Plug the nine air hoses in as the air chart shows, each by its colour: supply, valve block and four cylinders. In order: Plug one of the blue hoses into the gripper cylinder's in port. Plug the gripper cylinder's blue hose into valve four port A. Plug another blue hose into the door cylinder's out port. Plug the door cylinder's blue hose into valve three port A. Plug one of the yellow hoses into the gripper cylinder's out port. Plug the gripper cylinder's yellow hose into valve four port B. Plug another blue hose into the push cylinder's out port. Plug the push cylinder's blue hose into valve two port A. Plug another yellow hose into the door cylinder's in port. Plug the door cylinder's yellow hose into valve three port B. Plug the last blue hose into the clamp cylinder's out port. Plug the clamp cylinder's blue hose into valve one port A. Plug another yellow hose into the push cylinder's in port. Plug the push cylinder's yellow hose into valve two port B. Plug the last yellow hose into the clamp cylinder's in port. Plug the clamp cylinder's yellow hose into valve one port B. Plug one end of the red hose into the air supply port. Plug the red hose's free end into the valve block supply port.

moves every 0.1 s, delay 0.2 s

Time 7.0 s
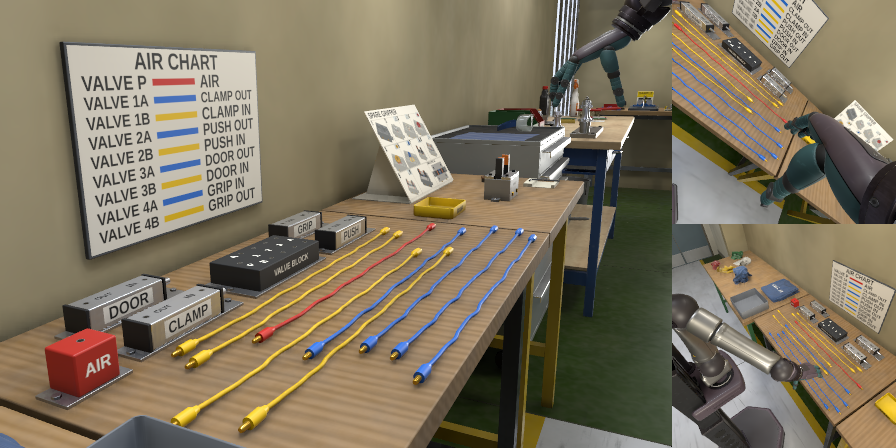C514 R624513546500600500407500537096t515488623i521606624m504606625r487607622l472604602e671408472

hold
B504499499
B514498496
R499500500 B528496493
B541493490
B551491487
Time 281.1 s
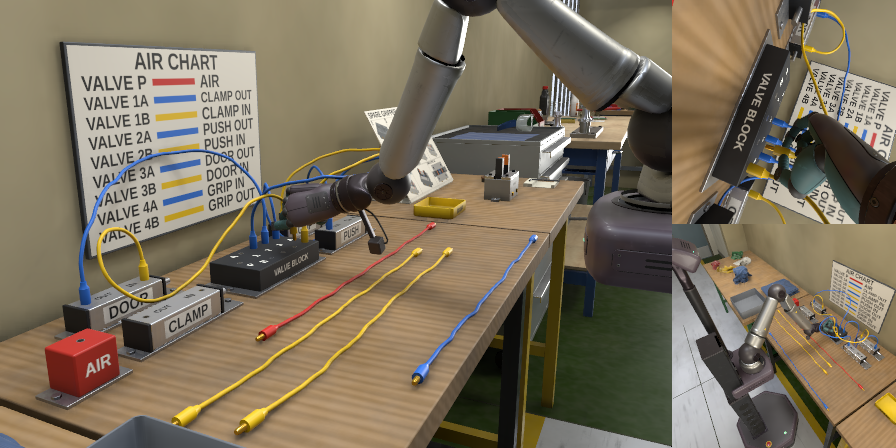C514 R479569531462542582409501458002t517535606i519560608m506545563r490543555l478542551e551468467

hold
hold
hold
hold
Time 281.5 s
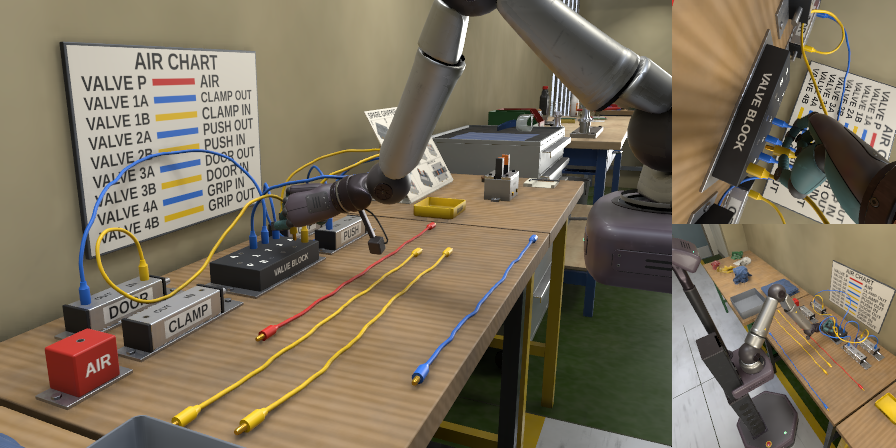C514 R479569531462542582409501458002t517535606i519560608m506545563r490543555l478542551e551468467

hold
hold
R502500500499500501500
R502502500498500502500
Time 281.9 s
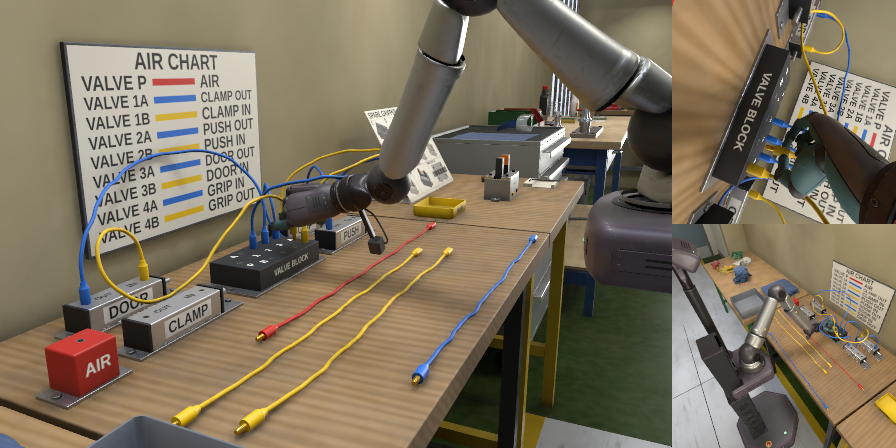C514 R479569531462542582409501458002t517535606i519560608m506545563r490543555l478542551e551468467

R502504500497500503500
R502506500497500504500
R501505499
R501505500
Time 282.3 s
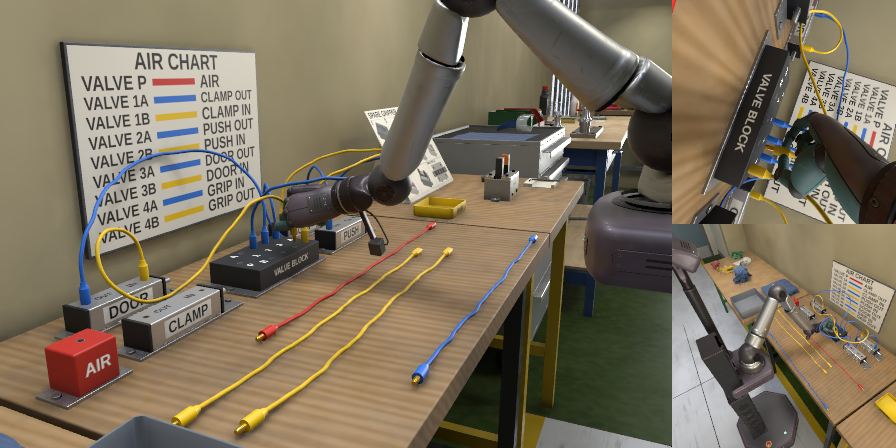C514 R479570531461543582409498458002t517535606i519560608m506545563r490543555l478542551e550468468

R501503500
R501503501
R501502501
R502502501
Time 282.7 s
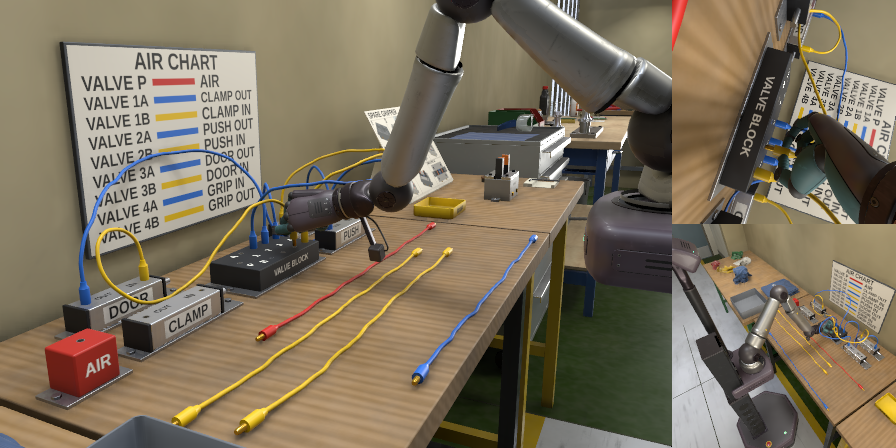C514 R479572530460543581409495458002t517535606i519560608m506545563r490543555l478542551e549470469

R502502500
R502502500
R501504500t502509496i501491495
R501505501t502508497i501492496
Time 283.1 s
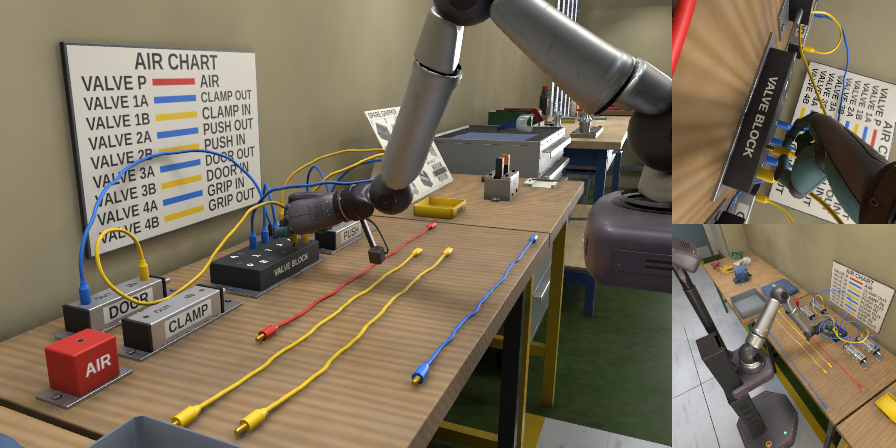C514 R479573530460543581409495458002t517535606i519560608m506545563r490543555l478542551e549471470

R501506501t503510496i501490495
R501499500t503512494i502488493r500500501
R502498500t503513493i502487492
hold
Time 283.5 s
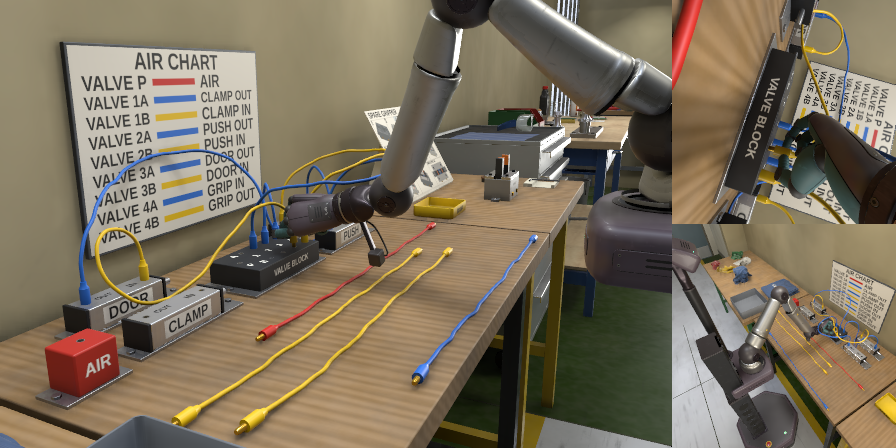C514 R479574530460543581409495458002t517535606i519560608m506545563r490543555l478542551e548472470

hold
hold
hold
hold
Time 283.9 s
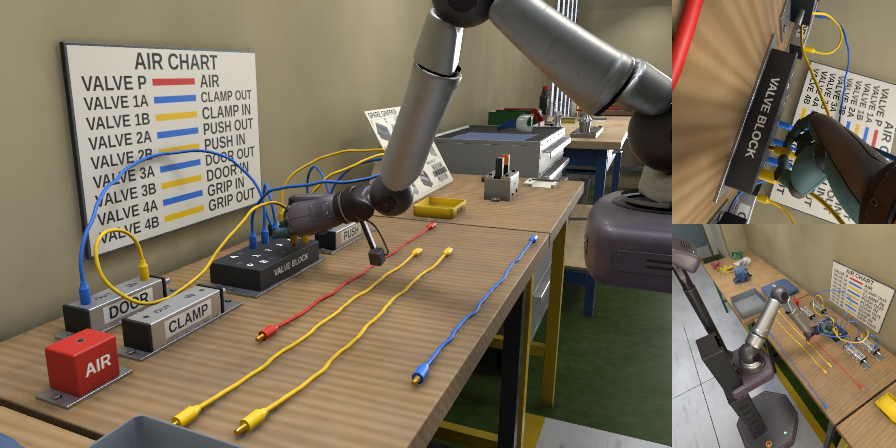C514 R479574530460543581409495458002t517535606i518559608m506545563r490543556l478542551e548471470

R503503501t503516491i503485491
R504506502t504522486i505479486
R505509502t505526481i506476481
R505511502
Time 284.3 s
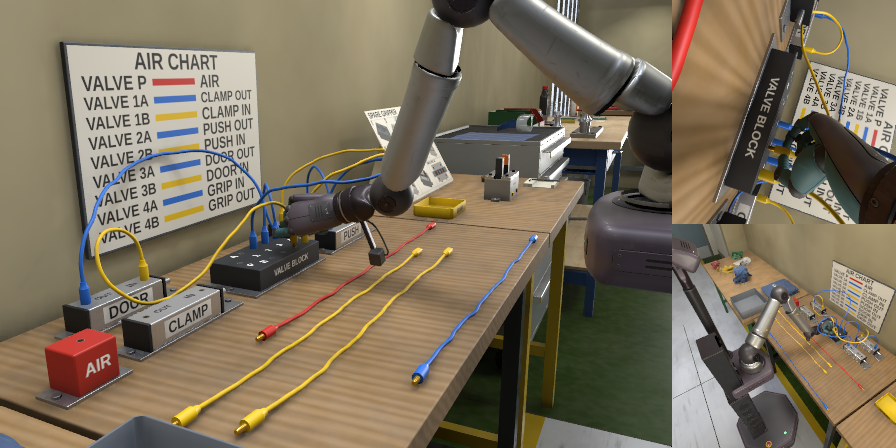C514 R479574530460543581409495458002t517536606i519560608m506545563r490543556l478542551e548471470

R504512502i506475480
R505514501
R505516501
R505516501
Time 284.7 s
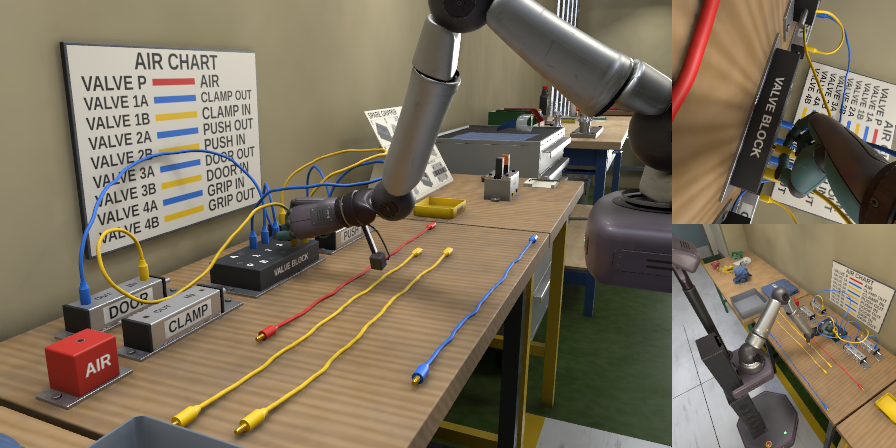C514 R479576531459543581410494458001t517537606i518560608m506545563r490543556l478542551e547473470

R505514502
hold
R504510501
R502505500
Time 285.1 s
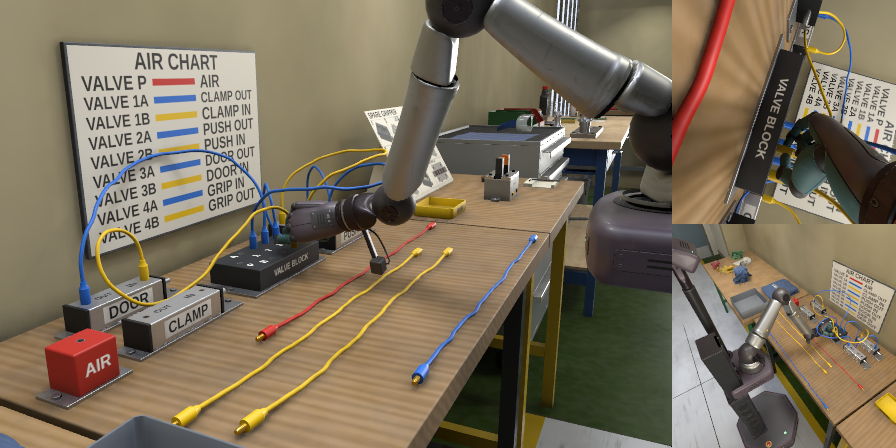C514 R479577531459542581410494458000t515538605i518561608m506545563r490543556l478542551e546475471

R501501499t506523484
R500499499
hold
R501499500
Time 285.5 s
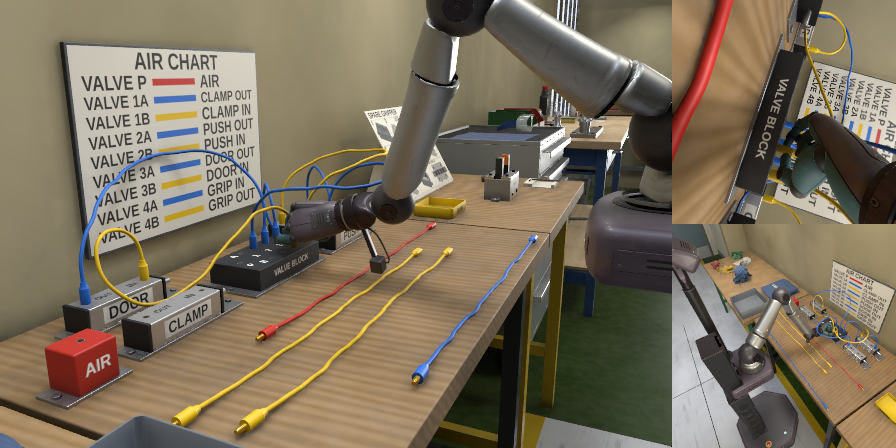C514 R479577531460543581409495458000t515538605i518561608m506545563r490543556l478542551e547474471

R501499500t506524483i506474481
hold
Rt505522485i505476483r500500499
Rt505519487i505479486m500501498r499501498l500501499
R501498500t504515491i504483490
R501496500t503511494i503486493
Rt503514491i503484490
Rt503518489i504482489m500500501r500500501l500499501
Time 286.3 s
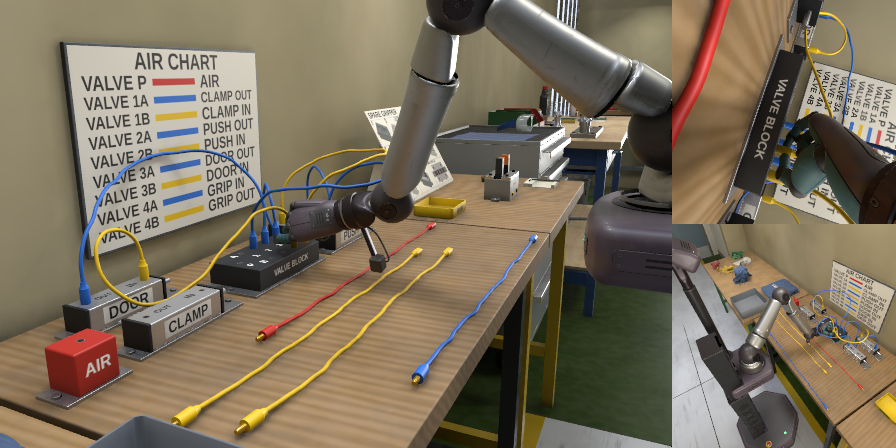C514 R479577531460543581409495458001t516537606i518560608m506546561r489544555l478543550e547474470

Rt501515490i500484490
Rt502518488i501482488
Rt503520486i503479486
Rt503522484i502477484m500499501l501500500
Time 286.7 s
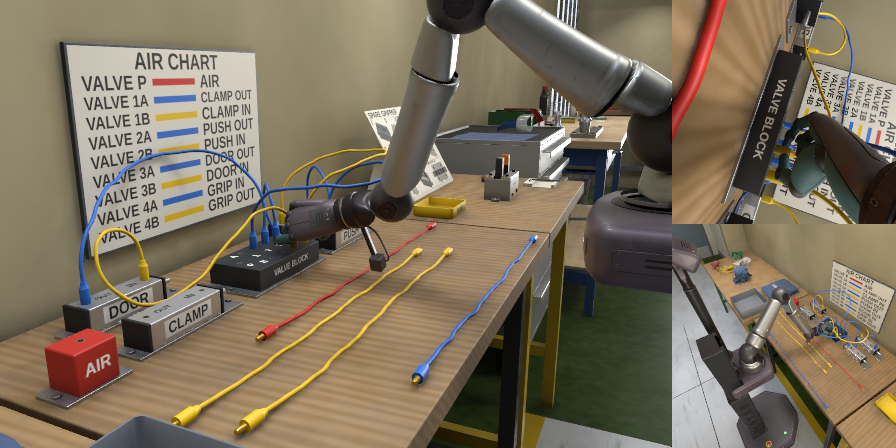C514 R479577531460543581409495458001t517537606i520560609m506546562r490544555l477542550e547474470

Rt504526481i504474481
R501497500
R501496500
Rt505525480
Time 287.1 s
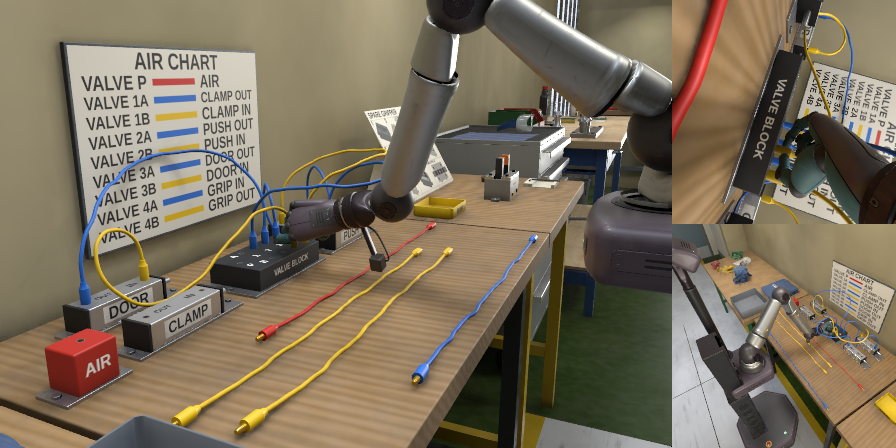C514 R479577531460543581409495458000t516537606i519560609m507545563r490544556l478542551e547474470

hold
hold
R502499500
hold
hold
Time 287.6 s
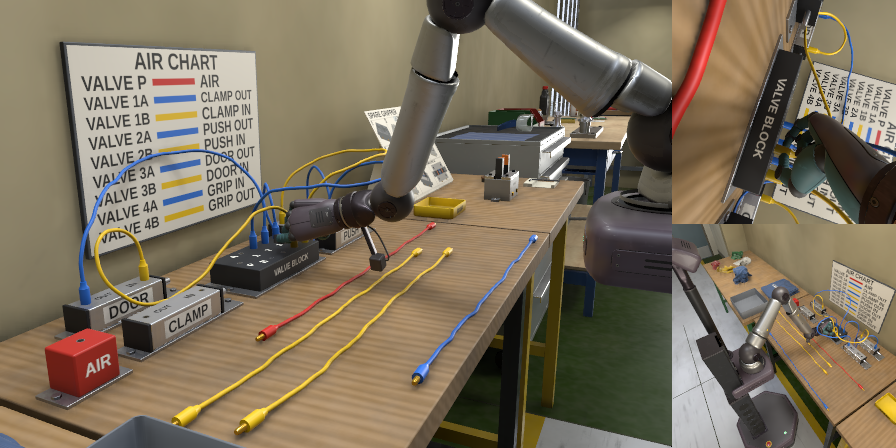C514 R479577531460543581409496458000t517537606i519560609m507545563r490544556l478542551e547473470

hold
R501499500500500500500
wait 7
Rt503521484i504478485
Rt501509495i501491496
Rt500499500i500501500
Rt500497500i500503500
Rt501495500i500505500
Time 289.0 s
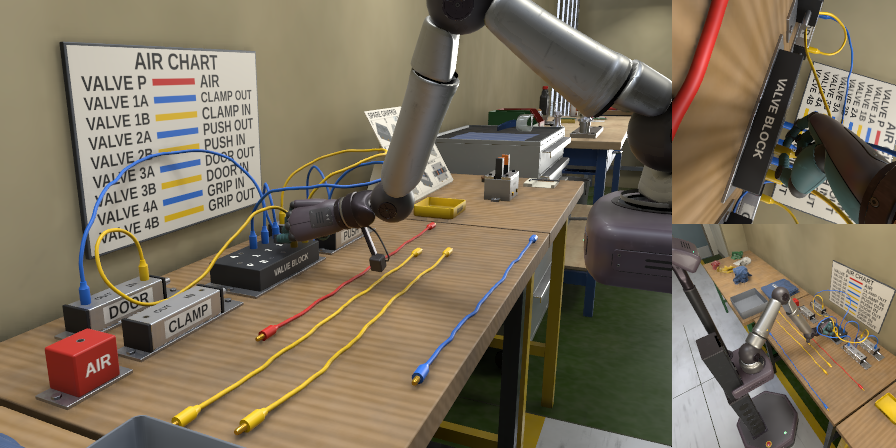C514 R479577531460543581409496458001t516537606i518560609m507545563r490544556l478542551e547474470

Rt500489501i499508499m500499505r500499502l500499501
R502500501t500491501i499506499m500498507r500497504l501498505
Rt500495500i499502499m500498507r500498507l501498504
Rt500500499m500500506r500499504l501499506
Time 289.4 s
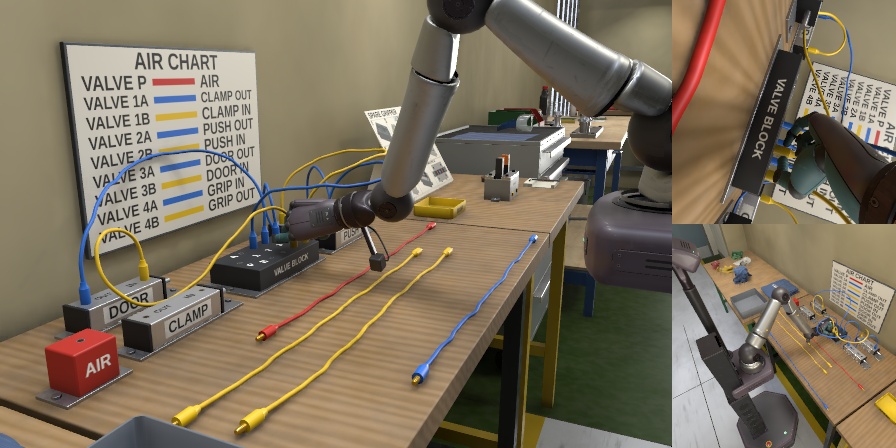C514 R479576531460543581409495458010t517531607i518566609m507544564r490543556l478542551e547474470

Rm500501504
R502499499m500501503r500500502l500499504
R505493492l500500502
R510486483499500500500r500500502
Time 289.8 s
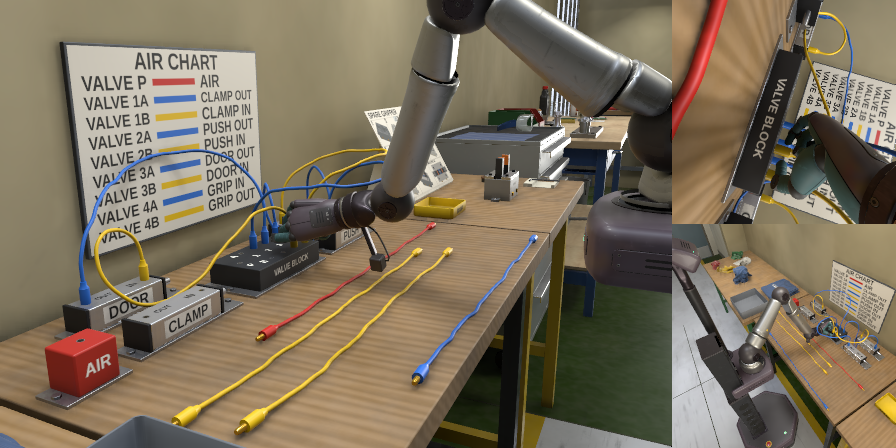C514 R479577531460543581409495458015t517526606i517568608m507543572r490541562l479540557e547474470

R516475476494502500500r500500502
R520467473489504500500l501500500
R521460475484506500500
R521458476481507499500r500499501
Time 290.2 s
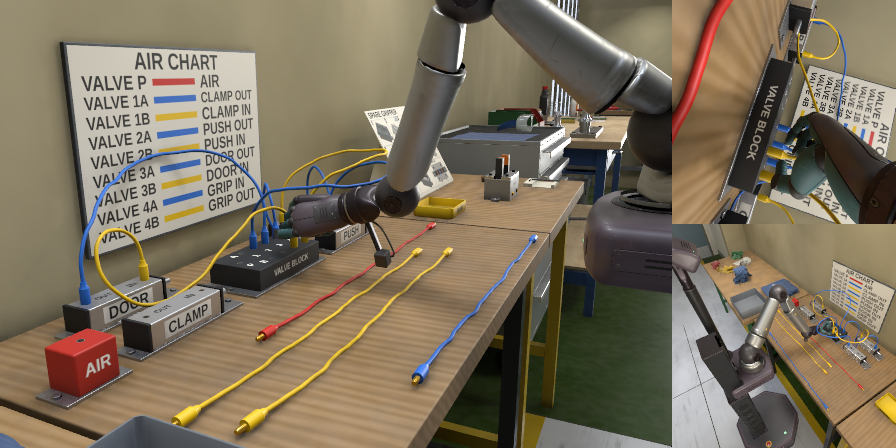C514 R483571525461546580409494459014t517527606i517568608m506544574r490541565l478539559e553465466

R521460474479508499500
R521466470479509499500
R521477464479508500500
R520487460479508500500
